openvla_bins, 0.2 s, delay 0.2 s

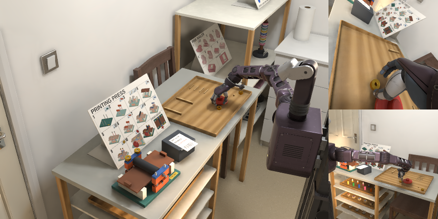R 307 -35 2070, -1 83 55, -98 11 -18, 39, tips 12 13 104, 20 65 105, 5 65 105, -8 34 55, -18 32 50. Base. Camera 1153, 0 -84 -55

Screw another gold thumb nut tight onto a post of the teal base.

128 134 132 128 128 128 106 128 132 128 128 125 129 128 124 128 128 128 128 128 128 128 128 128 128
